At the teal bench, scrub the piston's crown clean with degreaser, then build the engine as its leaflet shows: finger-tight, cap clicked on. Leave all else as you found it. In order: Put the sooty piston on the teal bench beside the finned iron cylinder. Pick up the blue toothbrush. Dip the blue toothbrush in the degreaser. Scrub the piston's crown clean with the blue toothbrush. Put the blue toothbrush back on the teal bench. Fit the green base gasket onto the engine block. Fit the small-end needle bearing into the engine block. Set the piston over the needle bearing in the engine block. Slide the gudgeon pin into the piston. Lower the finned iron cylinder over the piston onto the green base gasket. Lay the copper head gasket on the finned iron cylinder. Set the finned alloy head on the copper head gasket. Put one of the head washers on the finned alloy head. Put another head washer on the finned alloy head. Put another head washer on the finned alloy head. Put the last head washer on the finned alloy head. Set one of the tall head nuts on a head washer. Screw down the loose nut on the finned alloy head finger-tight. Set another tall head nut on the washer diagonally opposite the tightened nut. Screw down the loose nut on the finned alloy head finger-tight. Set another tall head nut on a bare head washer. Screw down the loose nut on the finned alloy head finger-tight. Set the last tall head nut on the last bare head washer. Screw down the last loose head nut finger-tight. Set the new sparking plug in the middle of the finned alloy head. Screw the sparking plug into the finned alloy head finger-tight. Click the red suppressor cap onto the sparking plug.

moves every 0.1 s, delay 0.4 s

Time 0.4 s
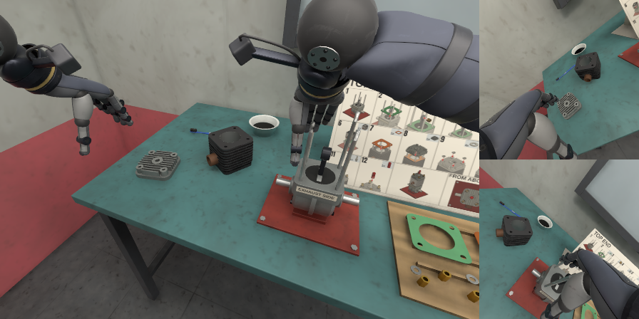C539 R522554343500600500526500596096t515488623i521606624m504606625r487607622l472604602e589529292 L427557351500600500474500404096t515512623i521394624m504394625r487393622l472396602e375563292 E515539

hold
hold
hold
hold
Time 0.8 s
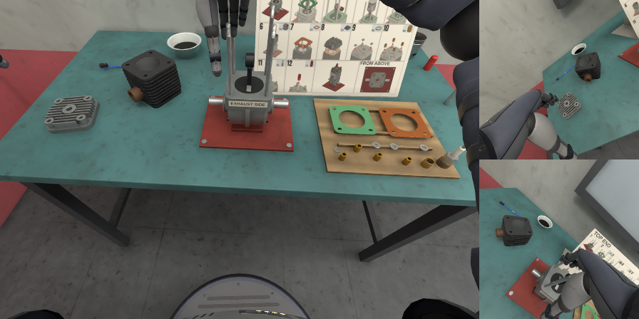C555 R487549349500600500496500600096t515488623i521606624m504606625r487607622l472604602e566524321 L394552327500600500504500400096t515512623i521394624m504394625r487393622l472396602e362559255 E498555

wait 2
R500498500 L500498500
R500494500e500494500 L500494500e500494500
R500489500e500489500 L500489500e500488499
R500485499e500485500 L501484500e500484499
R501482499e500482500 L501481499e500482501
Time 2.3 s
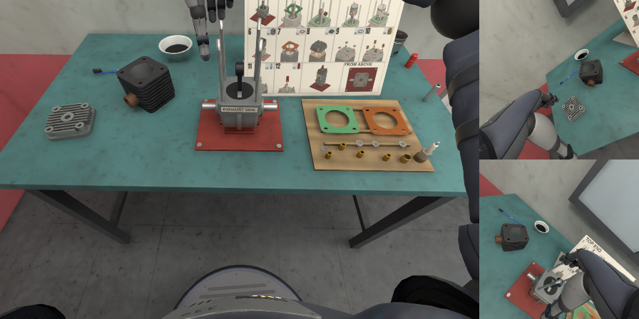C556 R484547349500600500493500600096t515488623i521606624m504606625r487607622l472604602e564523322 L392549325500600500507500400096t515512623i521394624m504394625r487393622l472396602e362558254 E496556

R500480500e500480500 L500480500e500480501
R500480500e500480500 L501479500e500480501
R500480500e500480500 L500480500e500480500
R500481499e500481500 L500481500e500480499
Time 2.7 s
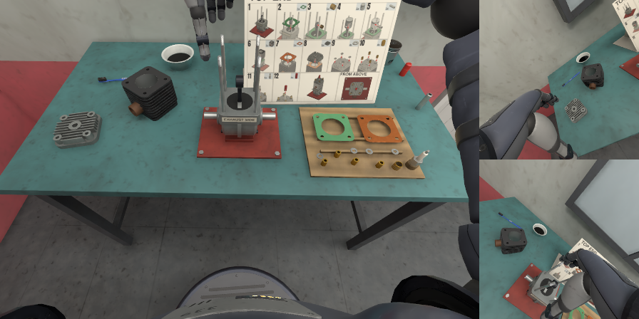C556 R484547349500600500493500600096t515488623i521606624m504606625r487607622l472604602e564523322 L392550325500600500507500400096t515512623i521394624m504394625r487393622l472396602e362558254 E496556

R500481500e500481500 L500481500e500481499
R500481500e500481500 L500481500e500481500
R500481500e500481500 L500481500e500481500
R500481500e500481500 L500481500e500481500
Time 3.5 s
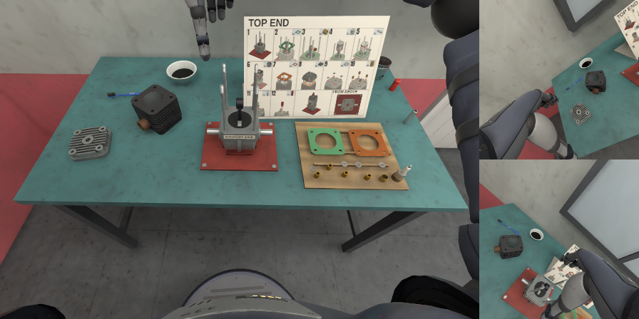C556 R484547349500600500493500600096t515488623i521606624m504606625r487607622l472604602e564523322 L392550325500600500507500400096t515512623i521394624m504394625r487393622l472396602e362558254 E496556

R500482500e500482500 L500482500e500481499
R500482500e500482500 L500482500e500482499
R500481500e500481500 L500481500e500481500
R500481500e500481500 L501481500e500481500
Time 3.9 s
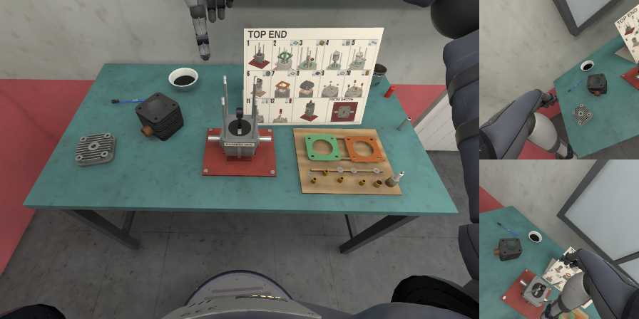C556 R484547349500600500493500600096t515488623i521606624m504606625r487607622l472604602e564523322 L392549325500600500507500400096t515512623i521394624m504394625r487393622l472396602e362558254 E496556

R500481500e500481500 L501481500e500481500
R500481500e500481500 L500481500e500481500
R501482500e501482500 L500482500e500482499
R501485500e501484501 L500485500e500482497
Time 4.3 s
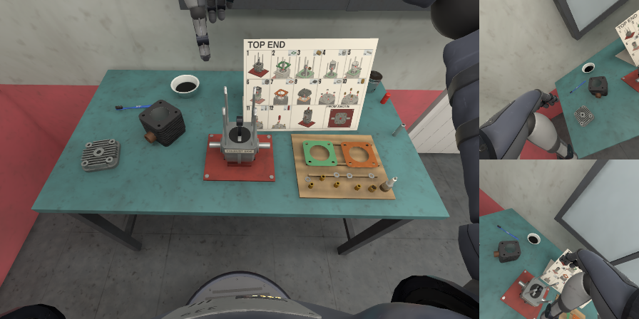C556 R484547349500600500493500600096t515488623i521606624m504606625r487607622l472604602e564523322 L392550325500600500507500400096t515512623i521394624m504394625r487393622l472396602e362558254 E496556

R500489500e501487501 L500489500e499484494
R500494500e500492501 L500494500e499490496
hold
L500499500
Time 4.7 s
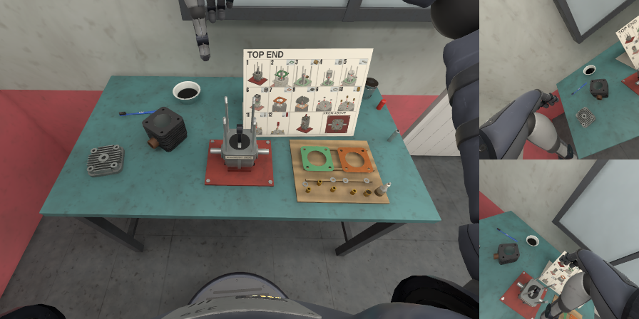C556 R484547349500600500493500600096t515488623i521606624m504606625r487607622l472604602e564523322 L392550325500600500507500400096t515512623i521394624m504394625r487393622l472396602e362558254 E496556

hold
hold
hold
R498503492496498501500e503498499
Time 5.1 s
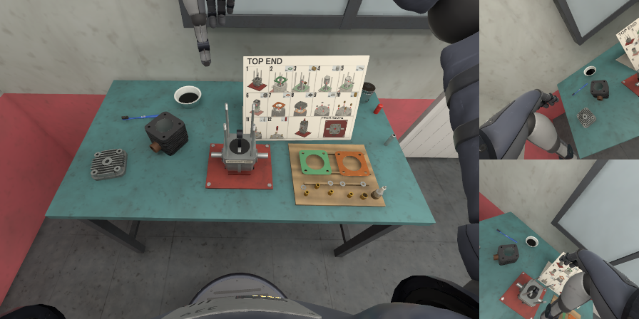C556 R484550349500600500493500600096t515488623i521606624m504606625r487607622l472604602e564524323 L392552325500600500507500400096t515512623i521394624m504394625r487393622l472396602e362558252 E496556

R495508483491496503500e505496498
R492512473484494506500e506503500
R490513464479491509500e505516504
R489510454474489512500e505526506
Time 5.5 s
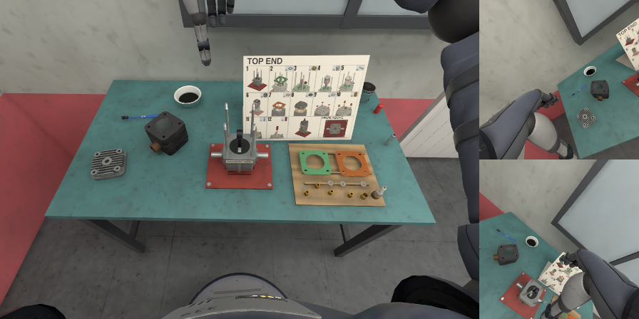C556 R484549349500600500493500600096t515488623i521606624m504606625r487607622l472604602e564524323 L392552325500600500507500400096t515512623i521394624m504394625r487393622l472396602e362558252 E496556

R489506447470488514500
R490497444468488517500
R492488444467488519500
R496478447466490520500
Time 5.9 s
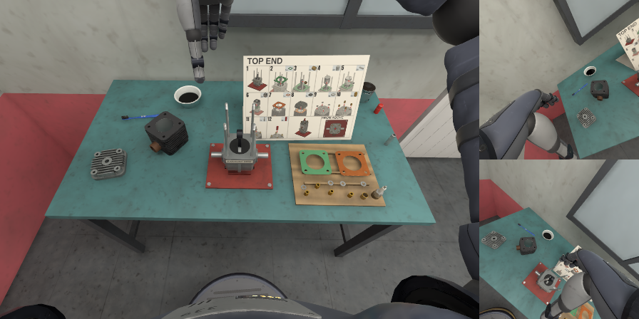C556 R481554338493597479484520597096t515488623i521606624m504606625r487607622l472604602e566526323 L392552325500600500507500400096t515512623i521394624m504394625r487393622l472396602e362558252 E496556

R501471451465491520500
R506463457465492520500
R510456464465493520500
R515452472465494520500
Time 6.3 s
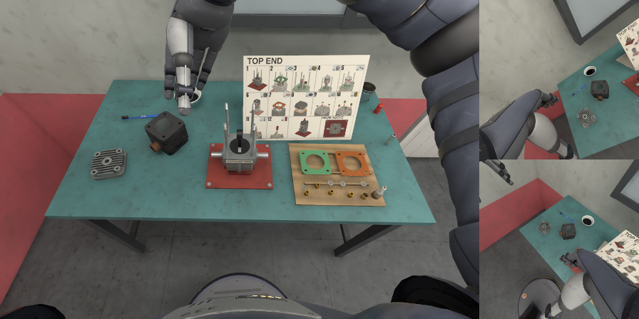C556 R476552313480575436459553575096t515488623i521606624m504606625r487607622l472604602e569540325 L392551325500600500507500400096t515512623i521394624m504394625r487393622l472396602e362558252 E496556

R520450480465495519500
R525449489465496518500e499541491
R529449497465496516500
R532451505465496515500
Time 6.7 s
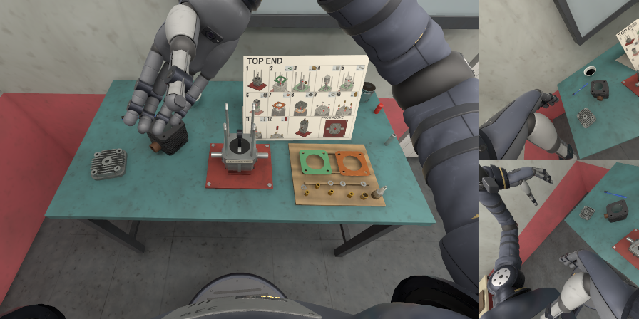C556 R478535293474527407435566538096t515488623i521606624m504606625r487607622l472604602e571556325 L392551325500600500507500400096t515512623i521394624m504394625r487393622l472396602e362558252 E496556

R534453511466496514500
R536457517467495513500
R538461522467495512500
R539467528467495511500
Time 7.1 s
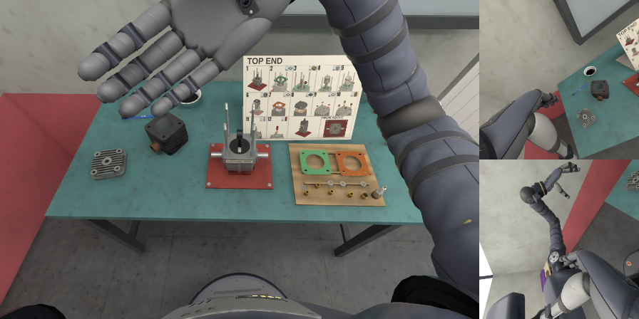C556 R488512287479473406417556502096t515488623i521606624m504606625r487607622l472604602e572572321 L392551325500600500507500400096t515512623i521394624m504394625r487393622l472396602e362558252 E496556

R541472532467494511500
R541477536467494510500
R541482539468493510500
R541488541468492509500
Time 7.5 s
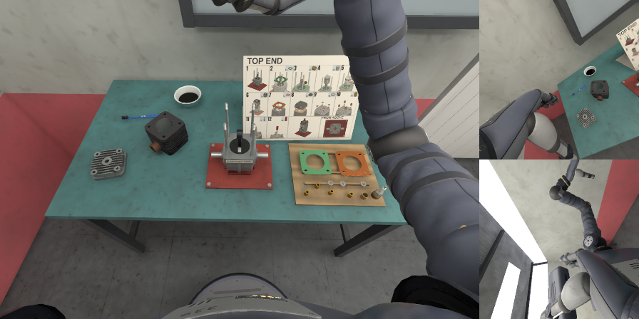C556 R503491294494429430409534474096t515488623i521606624m504606625r487607622l472604602e572584316 L392551325500600500507500400096t515512623i521394624m504394625r487393622l472396602e362558252 E496556

R540494543468491509500
R539500544469491509500
R538506545469491509500
R536512545469490509500
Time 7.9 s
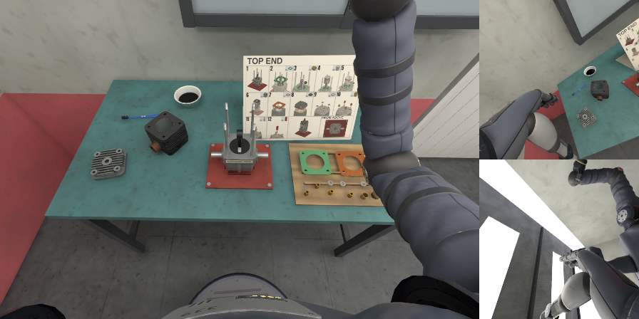C556 R521480311510405470410504457096t515488623i521606624m504606625r487607622l472604602e572594310 L392551325500600500507500400096t515512623i521394624m504394625r487393622l472396602e362558252 E496556

R534518545469489509500
R531524544469488509500
R529530542469488509500
R526536539469487509500
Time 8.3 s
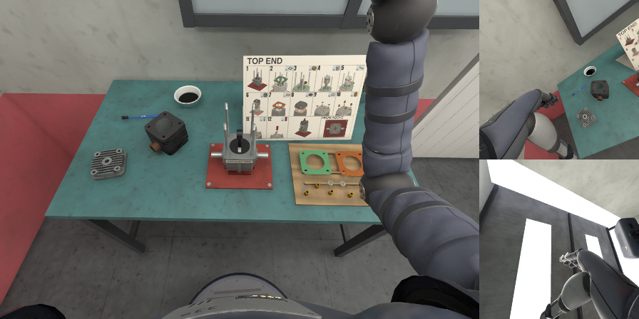C556 R538480331523404517417472451096t515488623i521606624m504606625r487607622l472604602e572602304 L392551325500600500507500400096t515512623i521394624m504394625r487393622l472396602e362558252 E496556

R523540536469487510500
R519544531469487510500
R516548527469486510500
R513552522469486510500e511510478
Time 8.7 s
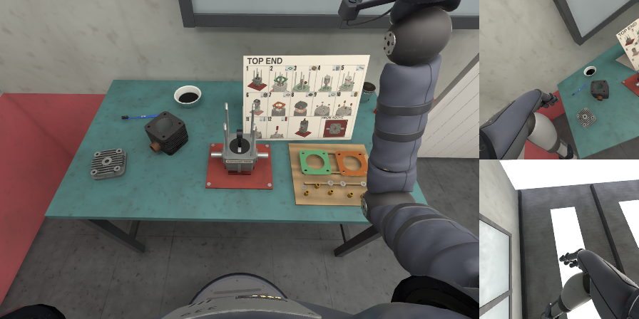C556 R552490352527426561431441458096t515488623i521606624m504606625r487607622l472604602e574609296 L392551325500600500507500400096t515512623i521394624m504394625r487393622l472396602e362558252 E496556

R510555517469486509500e511509478
R506557510469486509500e514507477
R503558504469486509500
R500557497469487509500
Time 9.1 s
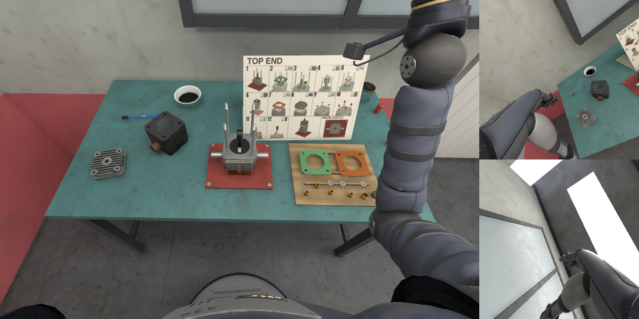C556 R560510367518465592448417479096t515488623i521606624m504606625r487607622l472604602e579614288 L392551325500600500507500400096t515512623i521394624m504394625r487393622l472396602e362558252 E496556

R499557492469487509500
R497556486470487509500
R495553480471488508500e519499474
R495546477473489506500e516498477
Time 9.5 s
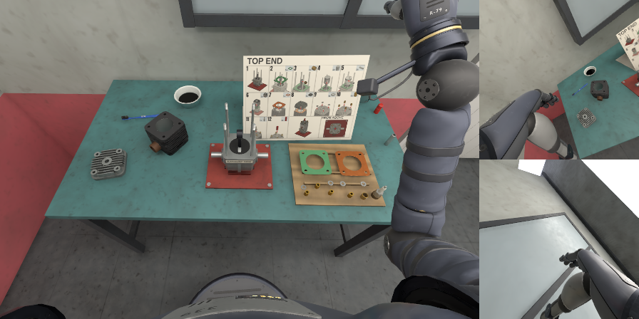C556 R562537372499511599461408510096t515488623i521606624m504606625r487607622l472604602e585617277 L392551325500600500507500400096t515512623i521394624m504394625r487393622l472396602e362558252 E496556

R496539478477491504500
R497528481483493503500
R498519486488495502500
R499509493493497501500
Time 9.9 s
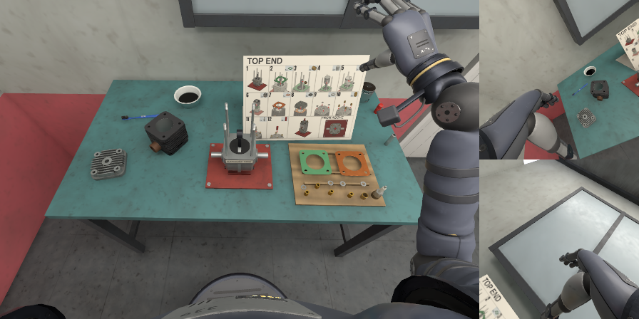C556 R560562366478551583468416543096t515488623i521606624m504606625r487607622l472604602e594617266 L392551325500600500507500400096t515512623i521394624m504394625r487393622l472396602e362558252 E496556

hold
R500500500
hold
R499500499
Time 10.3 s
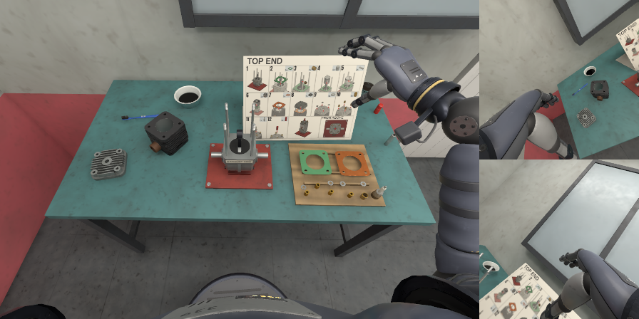C556 R558576357467569564466428561096t515488623i521606624m504606625r487607622l472604602e599616258 L392552325500600500507500400096t515512623i521394624m504394625r487393622l472396602e362558252 E496556

R496499494499495499500
R491499487498489497500
R484499476497480494500
R476500467496473492500e521483504
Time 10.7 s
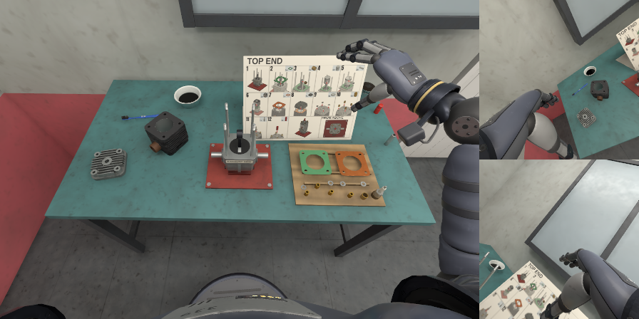C556 R558577356466571562466430562096t515488623i521606624m504606625r487607622l472604602e600615258 L392552325500600500507500400096t515512623i521394624m504394625r487393622l472396602e362558252 E496556

R473499463495469491500e518482511
R471499462495468491500
R470499462495467491500
R470499461494467491500
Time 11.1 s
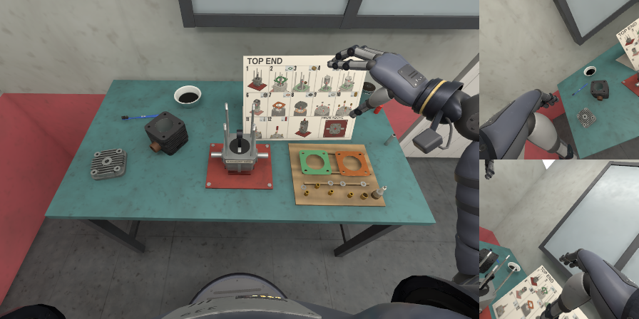C556 R553577349459575551449434555096t515488623i521606624m504606625r487607622l472604602e605612257 L392552325500600500507500400096t515512623i521394624m504394625r487393622l472396602e362558252 E496556

R471499462494468491500
R472499464495470492500
R478499472496476494500
R485499481497484496500
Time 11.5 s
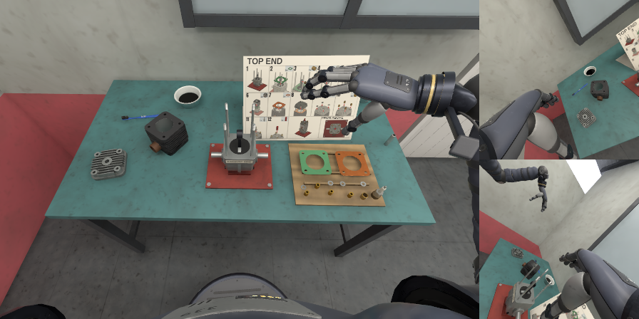C556 R540577331452584524420446528096t515488623i521606624m504606625r487607622l472604602e612604264 L392552325500600500507500400096t515512623i521394624m504394625r487393622l472396602e362558252 E496556

R492500491498492498500
R497500497
hold
hold
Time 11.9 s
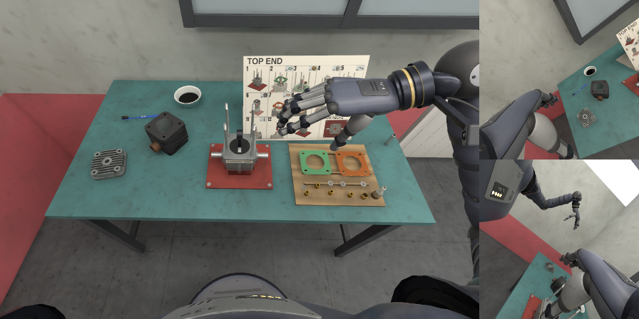C556 R530577317457590501410457498096t515488623i521606624m504606625r487607622l472604602e612598276 L392552325500600500507500400096t515512623i521394624m504394625r487393622l472396602e362558252 E496556

hold
B506500503
B516500508
B528500514
B538501519
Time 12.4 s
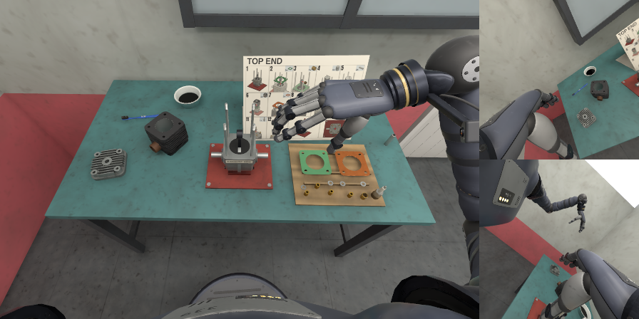C556 R528577315458591498409458494096t515488623i521606624m504606625r487607622l472604602e610597279 L392552325500600500507500400096t515512623i521394624m504394625r487393622l472396602e362558252 E496556

B547501524
R499500502500499500500 L499501502 B555501527
B561502530
B566502533
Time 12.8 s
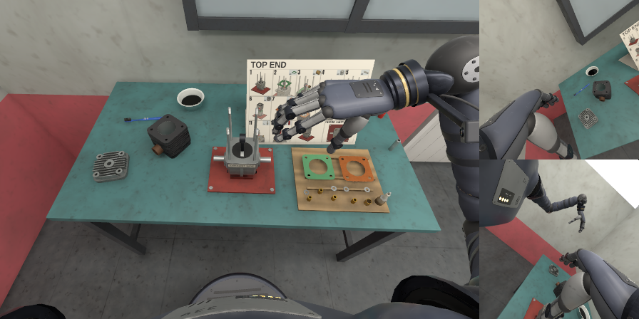C556 R528577316458591498410458494096t515488623i521606624m504606625r487607622l472604602e610597281 L392551325500600501507501400096t515512623i521394624m504394625r487393622l472396602e361558254 E496556

L499501501 B568502533
B567502532
B564502532
B560502529
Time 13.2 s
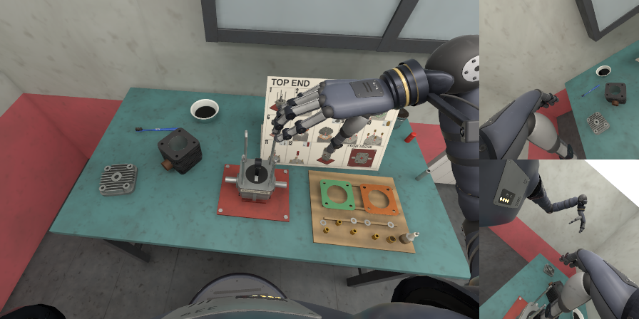C556 R528577315458591498410458494096t515488623i521606624m504606625r487607622l472604602e610597280 L392551325500600500507500400096t515512623i521394624m504394625r487393622l472396602e361558253 E496556

B554502527
B547501523
B537501516
R501500498 L501499498 B526501512
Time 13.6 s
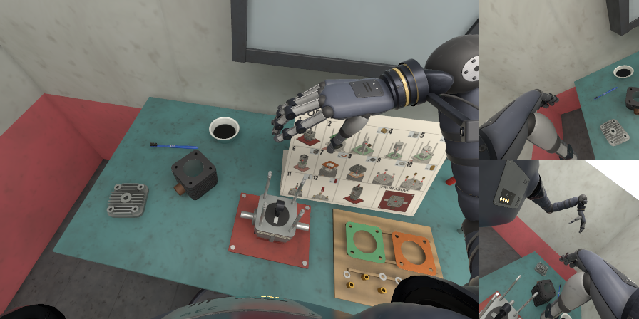C556 R528577315458591497410458494096t515488623i521606624m504606625r487607622l472604602e610597279 L392552325500600500507500400096t515512623i521394624m504394625r487393622l472396602e361558251 E496556

B514500507
hold
hold
hold
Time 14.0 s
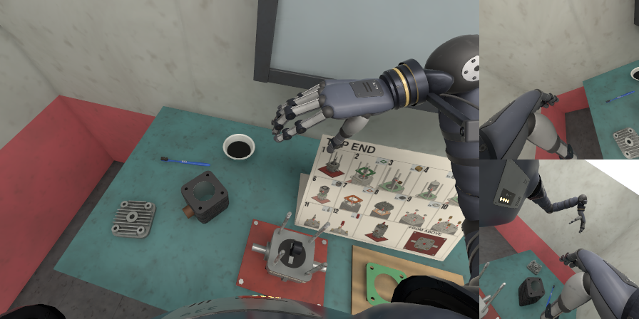C556 R528577315458591497410458494096t515488623i521606624m504606625r487607622l472604602e610597279 L392552325500600500507500400096t515512623i521394624m504394625r487393622l472396602e362558251 E496556

hold
hold
hold
hold
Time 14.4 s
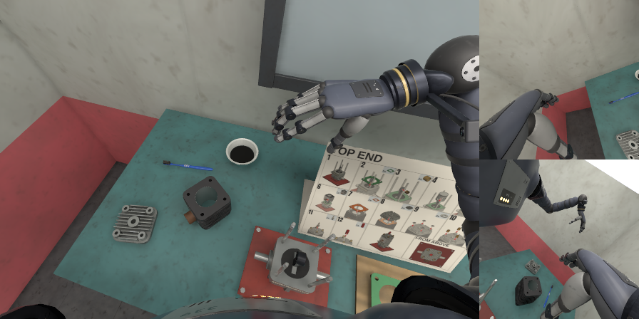C556 R529577315458591498410458494096t515488623i521606624m504606625r487607622l472604602e610597280 L392552325500600500507500400096t515512623i521394624m504394625r487393622l472396602e362558252 E496556

hold
hold
hold
E494501
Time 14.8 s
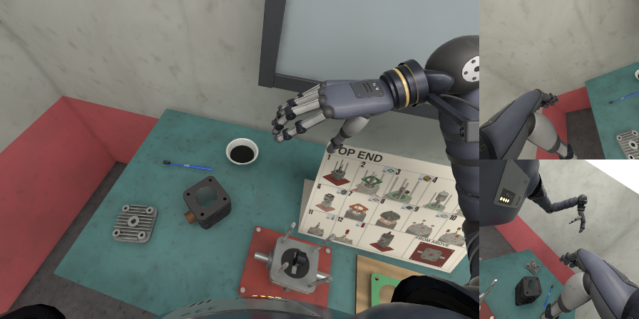C556 R529577315458591498410458494096t515488623i521606624m504606625r487607622l472604602e610597279 L392552325500600500507500400096t515512623i521394624m504394625r487393622l472396602e362558252 E496556

E473503
E441506
E407509
E381511
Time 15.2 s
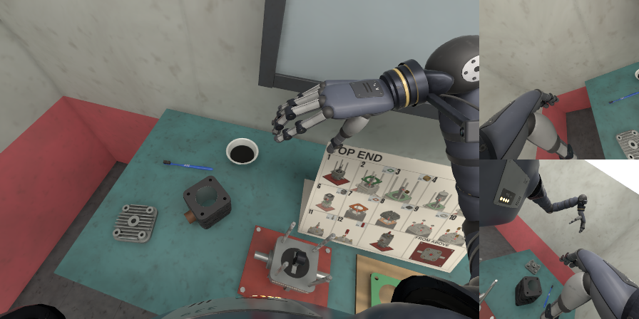C556 R529577315458591498410458494096t515488623i521606624m504606625r487607622l472604602e610597279 L392552325500600500507500400096t515512623i521394624m504394625r487393622l472396602e362558252 E496556

E368512
E369512
E387511
E417508
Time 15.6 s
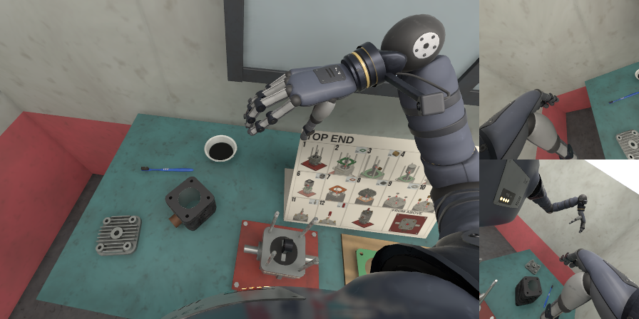C557 R512577320459591489413458476096t515488623i521606624m504606625r487607622l472604602e599597301 L376551303500600500526500403096t515512623i521394624m504394625r487393622l472396602e361558225 E485558

hold
hold
hold
hold
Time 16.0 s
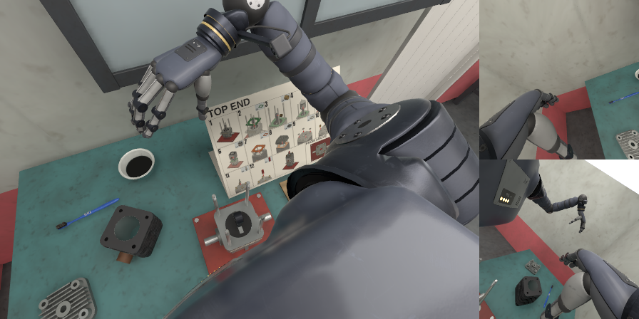C560 R466576316471591470438458434096t515488623i521606624m504606625r487607622l472604602e551596345 L359551230500600500573500431096t515512623i521394624m504394625r487393622l472396602e387557156 E453560

hold
hold
hold
R501496509500503500500
